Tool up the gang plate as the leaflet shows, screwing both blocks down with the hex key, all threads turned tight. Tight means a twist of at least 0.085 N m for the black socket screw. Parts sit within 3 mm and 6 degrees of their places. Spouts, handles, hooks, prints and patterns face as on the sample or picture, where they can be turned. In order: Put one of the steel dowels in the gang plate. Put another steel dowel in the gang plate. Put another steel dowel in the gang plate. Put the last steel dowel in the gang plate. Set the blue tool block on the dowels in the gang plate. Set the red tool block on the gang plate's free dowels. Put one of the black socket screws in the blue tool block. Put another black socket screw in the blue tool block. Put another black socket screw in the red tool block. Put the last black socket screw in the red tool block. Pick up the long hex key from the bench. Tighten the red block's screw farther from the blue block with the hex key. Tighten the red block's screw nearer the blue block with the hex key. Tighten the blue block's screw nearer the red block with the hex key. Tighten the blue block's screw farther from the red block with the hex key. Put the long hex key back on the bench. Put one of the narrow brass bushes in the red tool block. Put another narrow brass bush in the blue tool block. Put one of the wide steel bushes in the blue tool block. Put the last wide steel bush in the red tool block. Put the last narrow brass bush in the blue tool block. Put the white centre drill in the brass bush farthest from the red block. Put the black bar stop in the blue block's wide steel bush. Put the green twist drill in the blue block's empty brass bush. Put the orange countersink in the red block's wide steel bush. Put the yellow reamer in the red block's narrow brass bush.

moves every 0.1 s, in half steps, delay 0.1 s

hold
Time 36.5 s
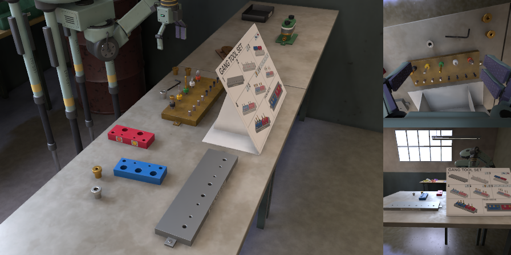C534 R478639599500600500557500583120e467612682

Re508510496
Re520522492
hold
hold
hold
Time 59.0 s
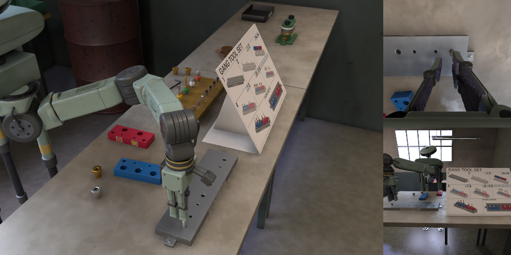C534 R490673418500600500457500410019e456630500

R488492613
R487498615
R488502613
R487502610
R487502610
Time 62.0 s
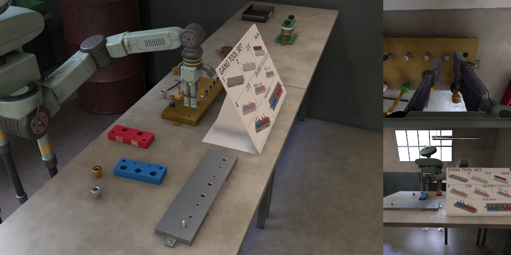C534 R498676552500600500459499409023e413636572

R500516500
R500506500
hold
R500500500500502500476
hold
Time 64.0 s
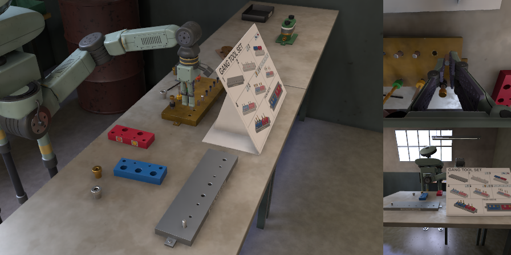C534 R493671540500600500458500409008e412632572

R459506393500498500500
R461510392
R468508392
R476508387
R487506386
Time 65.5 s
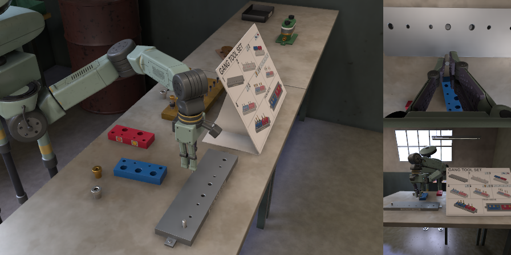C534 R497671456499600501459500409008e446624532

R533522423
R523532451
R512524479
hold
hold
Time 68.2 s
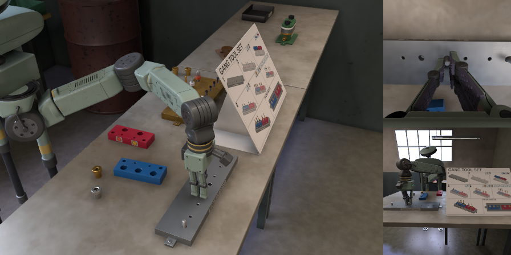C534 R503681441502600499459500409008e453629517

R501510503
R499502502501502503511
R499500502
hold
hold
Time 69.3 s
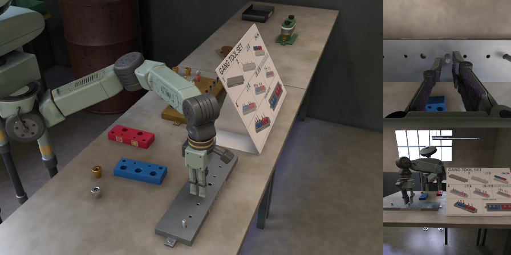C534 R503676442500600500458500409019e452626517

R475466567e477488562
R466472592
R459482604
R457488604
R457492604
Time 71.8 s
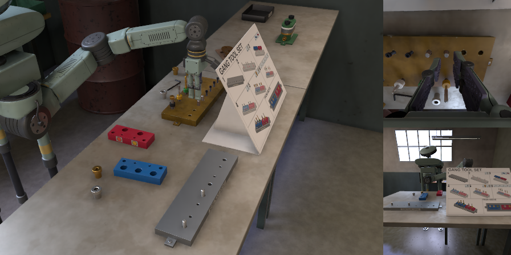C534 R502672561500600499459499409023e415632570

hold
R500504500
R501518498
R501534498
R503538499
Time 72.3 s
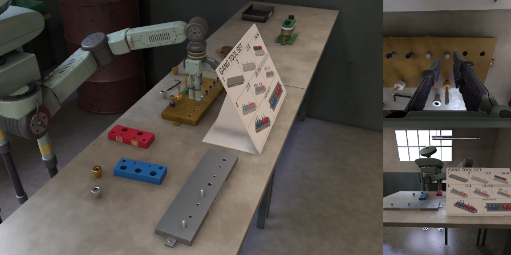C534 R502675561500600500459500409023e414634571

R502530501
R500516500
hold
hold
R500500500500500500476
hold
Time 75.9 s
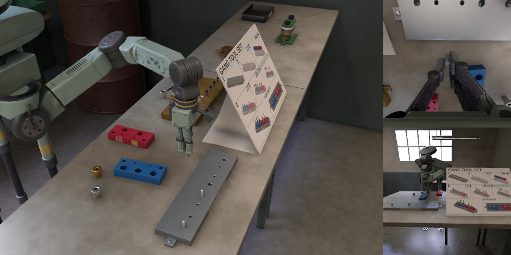C534 R496670472499600500459500409008e440622541

R559502411
R555510416
R541522436
R525530462
R512522485
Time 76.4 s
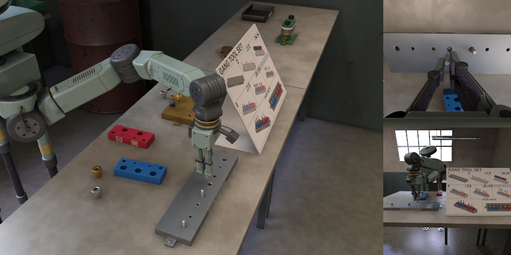C534 R508674453499600501459500409008e450625521

R505508498
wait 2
R500500500
hold
R500502500
R501504498
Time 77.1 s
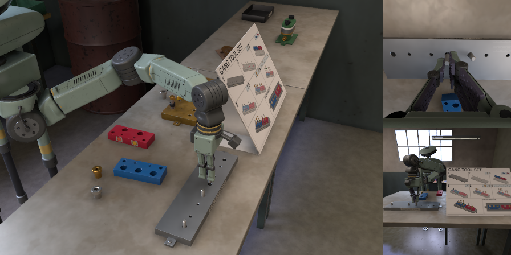C534 R508675453500600500459500409008e451626521

R499506497
R498508499
R500510500
R500510500
R500508500
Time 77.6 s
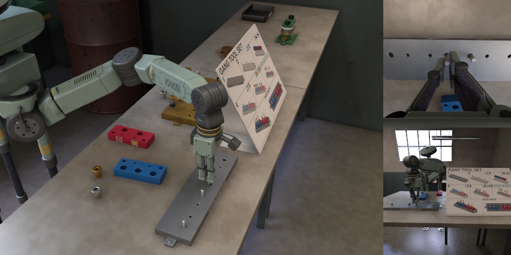C534 R508677452500600500459500409008e451626521

hold
hold
R500512500
R500520500
R500528500
R500534500
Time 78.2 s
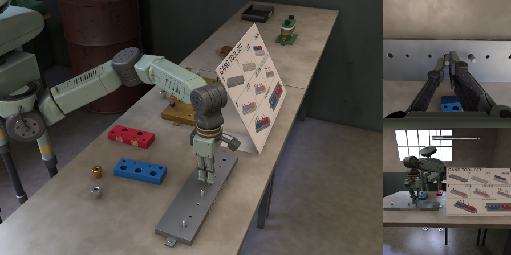C534 R508677452501600500459500409008e451627522

R500542500
R500540500
R500546500
R501550498
hold
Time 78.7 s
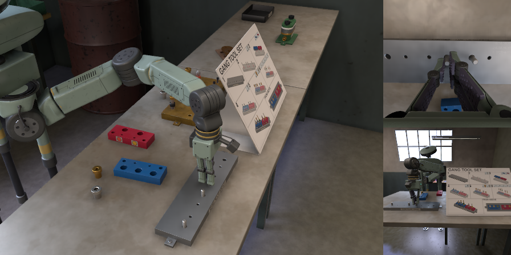C534 R508679452502600499459500409008e451628523

hold
hold
R500528500
R502518501
R500510500
R500502500501502503511
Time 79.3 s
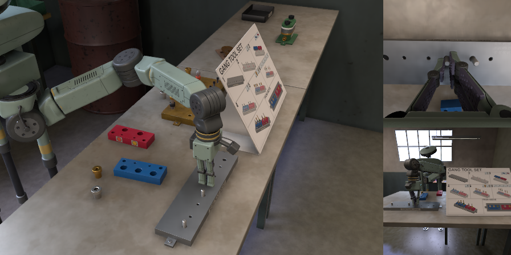C534 R508681452501600500459500409008e451628522

R500500500
hold
R500498500
hold
hold
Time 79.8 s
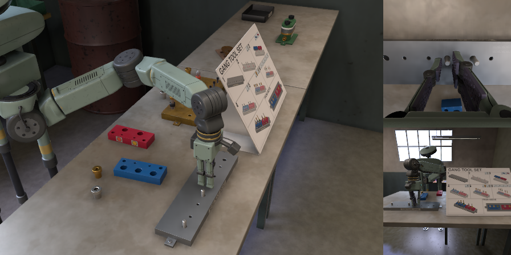C534 R508680453500600500458500409019e451628522

hold
R500484500
R499466502
R489456517
R476460536500500500504
R461468564
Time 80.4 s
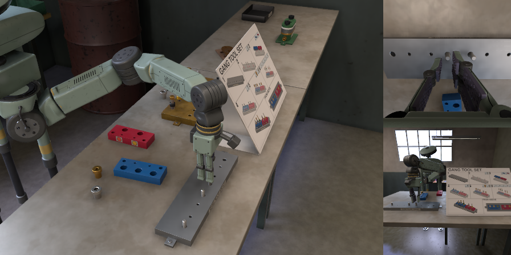C534 R507675454500600500458500409019e450625523

R448478583
R441486595
R441492595
R440496599
R443498596
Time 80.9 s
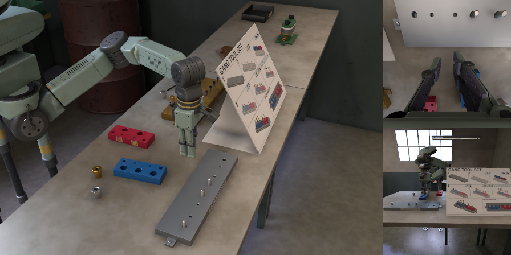C534 R494669475501600500458500409023e437621544

R448498600
R455498603
R468498610
R480498612
R497498612
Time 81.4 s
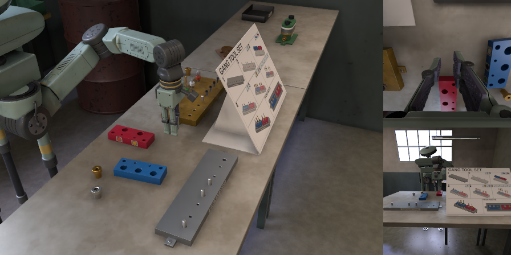C534 R481668505501600500458500409023e414623567

R513498609501498503500
R528498609
R539498606
R546500605
R552500602
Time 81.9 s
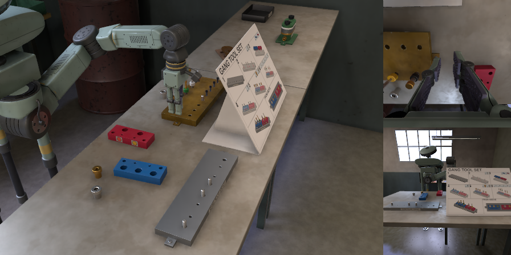C534 R486667531500600500459499409023e408626572

R554500601
R553502599
R554506601
R551512593
R542522575
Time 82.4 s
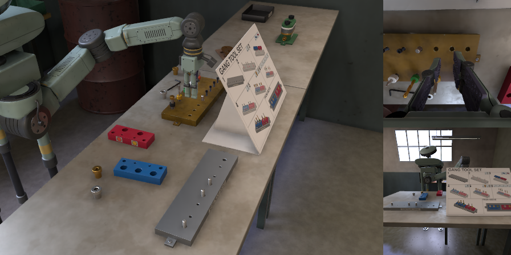C534 R500667558499600499459499409023e414629570

R530528556
R517522530
hold
R503500499
hold
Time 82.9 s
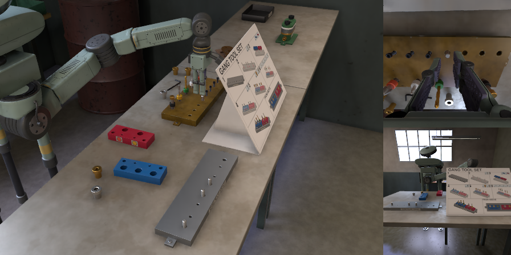C534 R506672570499600500459500409023e419632568

hold
hold
R501518498
R501536498
R500540500
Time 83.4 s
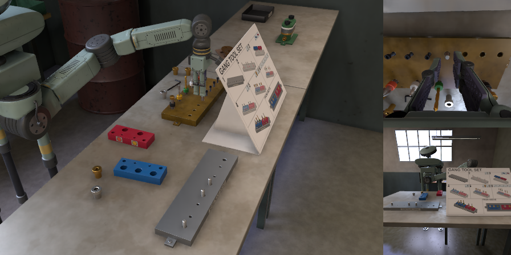C534 R507675570500600500459500409023e419633568

R500530500
R500516500
hold
R500500500
R500500500500500500476
hold
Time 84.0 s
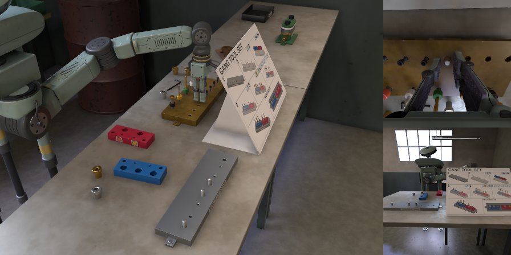C534 R507680570500600500459500409023e418636569

hold
hold
hold
hold
hold
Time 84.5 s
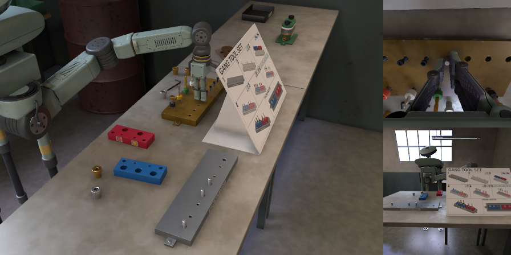C534 R507680570500600500459500409009e418636569

hold
hold
hold
R500486500
R500470500
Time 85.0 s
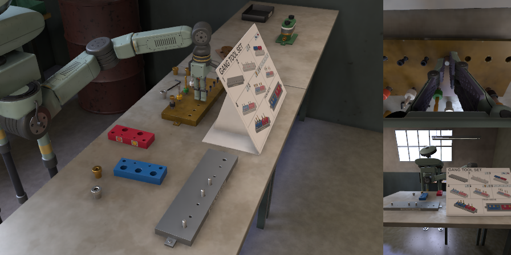C534 R507680570500600500459500409008e418636569

R499460497
R494458493
R479454477
R459452461
R445454448
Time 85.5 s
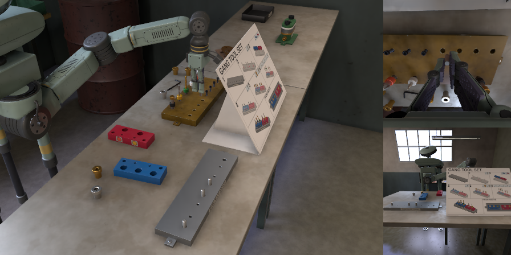C534 R503669567500600501459501409008e417631568

R437460440
R434470435e454488519
R436480438
R448498451
R464514465
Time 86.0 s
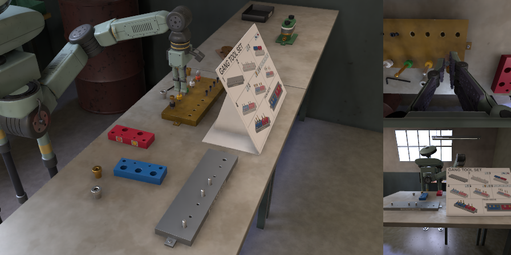C534 R487660551501600501459501409008e404626573

R484516481
hold
hold
R500500500
hold
B498495501
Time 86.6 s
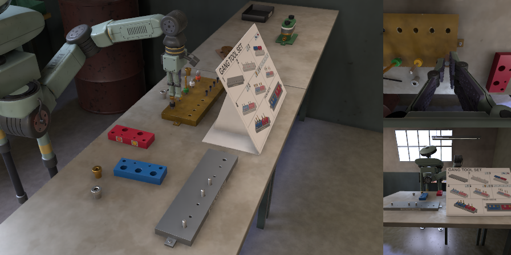C534 R484663548500600500459500409008e401626575

B496485501
B493475502
B491469502
B491468503
B492471503
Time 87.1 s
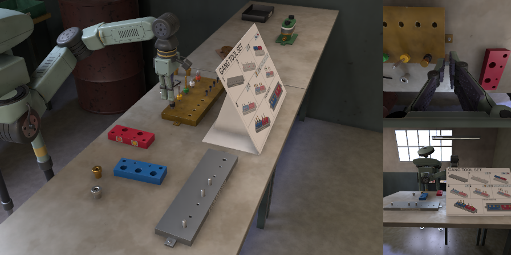C534 R475663539500600500460500409008e393626566

B494477502
B496487501
hold
hold
hold
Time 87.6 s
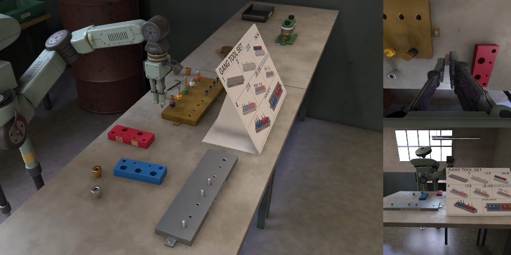C534 R470663535500600500460500408008e388626561

hold
hold
hold
R506502472
R512504440
R519506413
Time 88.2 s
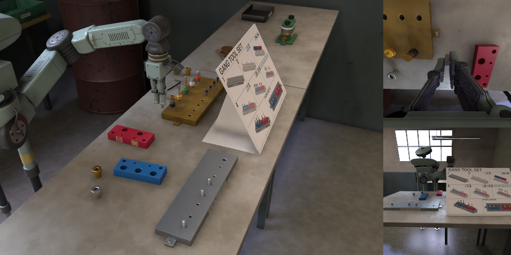C534 R471663533500600500460500408008e389626561

R525508398
R533508393
R540508398498502499500
R550508406
R562510412
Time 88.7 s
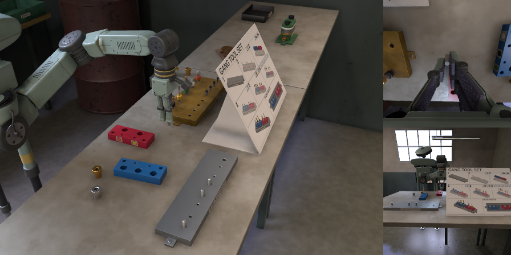C534 R478665508499600501460500409008e403624553

R576510422
R587510432
R595508446
R601510457
R601516463
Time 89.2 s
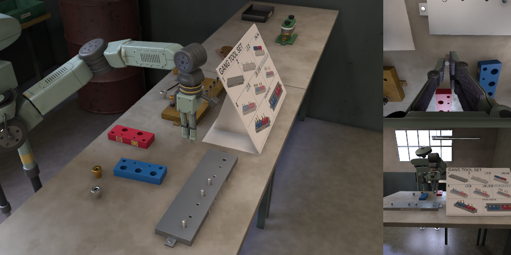C534 R501667487499600500459499409008e428626529

R598524466501502496500
R576534475
R545538487
R522526498
hold
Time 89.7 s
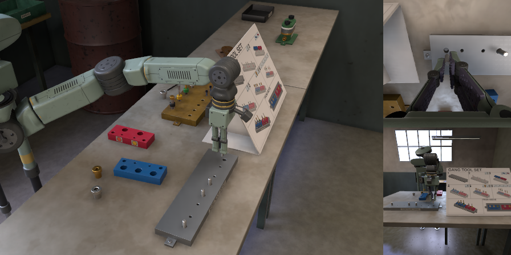C534 R520674480500600500459500409008e438631513

hold
hold
hold
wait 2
R502500501
hold
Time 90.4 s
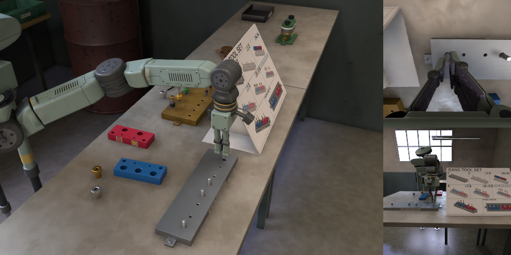C534 R521675480500600500459500409008e438631513

hold
hold
R498504499
R499506497497500501500
R498508499
R498508499
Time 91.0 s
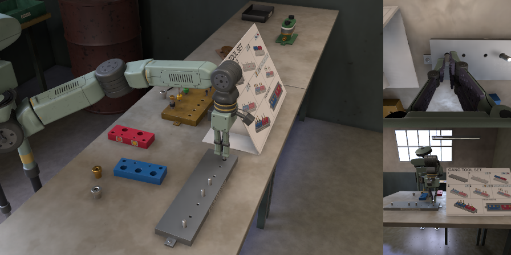C534 R521676480500600499459499409008e438632513

R500510500
R500508500
R500506500
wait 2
R500512500
R500520500
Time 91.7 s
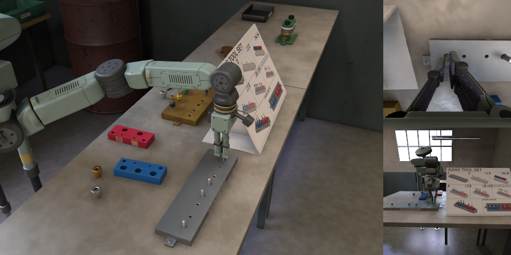C534 R521677480500600499459499409008e438633514

R500528500
R500536500
R500538500
R500540500
R500546500
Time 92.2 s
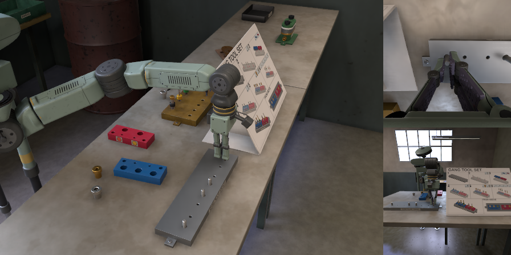C534 R521679480502600499459500409008e438633515

R500550500
R500548500
hold
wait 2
R500530500
R500522500
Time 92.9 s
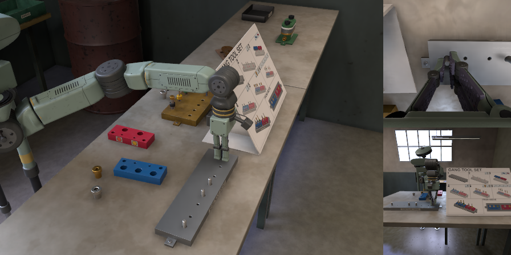C534 R521680480502600499459500409008e438634516

R500512500
R500504500501500503511
R500502500501500503500
hold
hold
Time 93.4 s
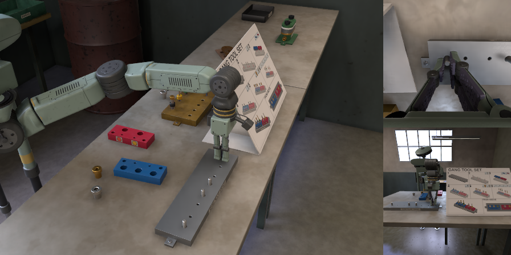C534 R521681480500600499459499409012e438634515

hold
hold
R500486500
R498470499
R486460497
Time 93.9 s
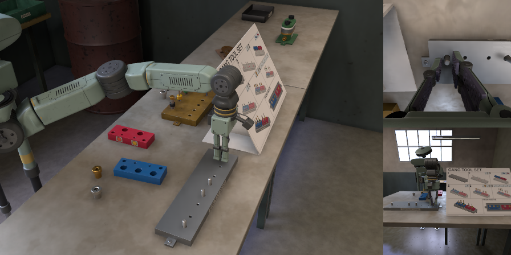C534 R521679480500600499459499409019e438634514

R468460494500500500540
R440470490500498500540
R413480487500496500540
R399490484500494500540
R397494483499494502540
